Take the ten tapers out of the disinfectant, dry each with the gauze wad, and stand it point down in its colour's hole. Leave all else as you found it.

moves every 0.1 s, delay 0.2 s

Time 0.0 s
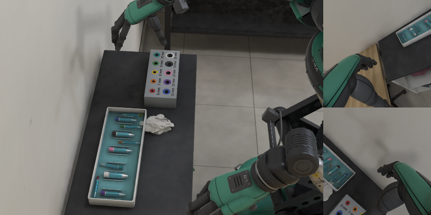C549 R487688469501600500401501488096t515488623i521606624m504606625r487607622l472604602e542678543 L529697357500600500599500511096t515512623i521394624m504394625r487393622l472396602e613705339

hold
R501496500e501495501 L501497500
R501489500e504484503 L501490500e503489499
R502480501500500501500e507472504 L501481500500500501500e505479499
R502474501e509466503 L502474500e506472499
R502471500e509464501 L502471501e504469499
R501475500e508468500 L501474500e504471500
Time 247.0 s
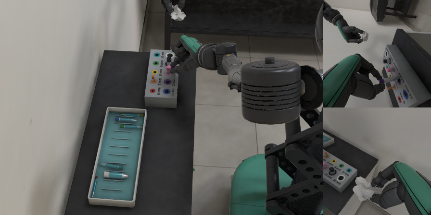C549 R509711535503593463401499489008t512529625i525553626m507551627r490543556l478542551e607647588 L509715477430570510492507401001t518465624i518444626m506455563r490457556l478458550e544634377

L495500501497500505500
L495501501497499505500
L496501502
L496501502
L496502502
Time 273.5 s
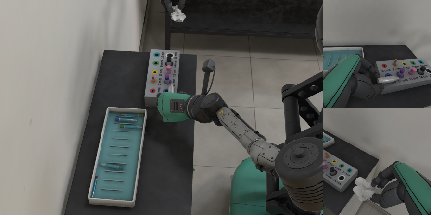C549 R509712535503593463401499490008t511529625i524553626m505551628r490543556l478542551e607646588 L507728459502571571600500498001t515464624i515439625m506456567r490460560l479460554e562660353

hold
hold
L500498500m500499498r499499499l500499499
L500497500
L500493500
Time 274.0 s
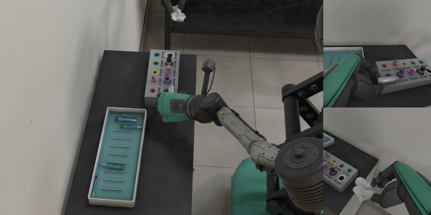C549 R509712535503593463401499490008t511529625i524553626m505551628r490543556l478542551e607646588 L507728459502571571600500498002t515464624i515439625m506456564r490459557l479459552e562660353

L500489500
L500483501498502500500
L500480502494504500500
L499479506486509501500e484462512
L498480509478514503500
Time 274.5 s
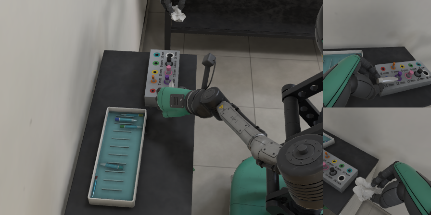C549 R509712535503593463401500490008t511529625i524553626m505551628r490543556l478542551e607646588 L507723459503572569600500496002t515464624i515439625m506455563r490458556l478458551e562657352

R500500501 L497480510471518506500e476450530
Re500502500 L498482510468520508500e480461531
L500483510468521510500
L501484511470521513500
L502487511471521515500
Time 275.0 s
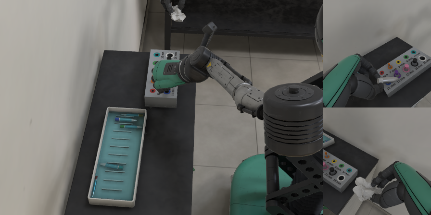C549 R509712535504593463401500490008t511529625i524553626m505551628r490543556l478542551e607646588 L506714461508595529595502468002t515464624i515439625m506455563r490458556l478458551e552636363

L502490510472520517500e490473539
L502492509474520519500
L503494508475520521500e493490528
L503496507477520523500e493498524
L503498508480520524500e494498525
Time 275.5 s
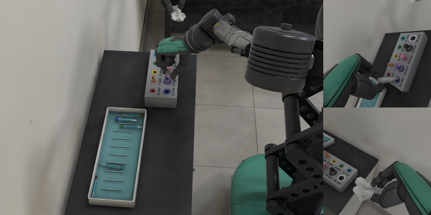C549 R509712535503593463401499490008t511529625i524553626m505551628r490543556l478542551e607646588 L505709464480596481576503435002t515464624i515439625m506455563r490458556l478458551e546621382

L504498513484520523500e495496525
L506499519489521519500e496498522
L507499530494521512500e496501519
L508501538498522505500e497502517
L508501543500522501500e497503515
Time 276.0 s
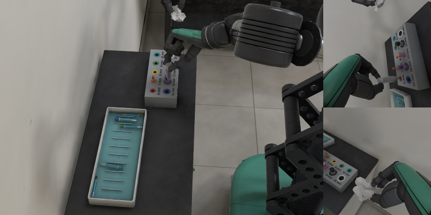C549 R509711535503593463401499490008t511529625i524553626m505551628r490543556l478542551e607646588 L506707471437572471546505411002t515464624i515439625m506455563r490458556l478458551e543620394

L507501545501522500500e497504515
L508500546501522500500e497504516
L508502543500521499500e495512512
L506504536500518499500e494516506
L504508526501513499500e494518504
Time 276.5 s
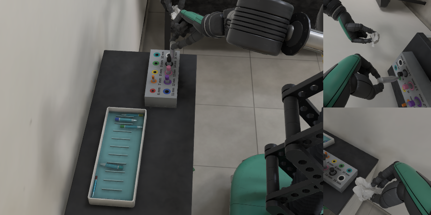C549 R509711535503593463401499490008t511529625i524553626m505551628r490543556l478542551e607646588 L510708494429570497508504400002t515464624i515439625m506455563r490458556l478458551e541621403

L502511514501508500500e494521500
Re500500500 L501513505501503500500e494524495
L500512500e495521493
Re500499500 L500508499e498511498
L500505499e499505498
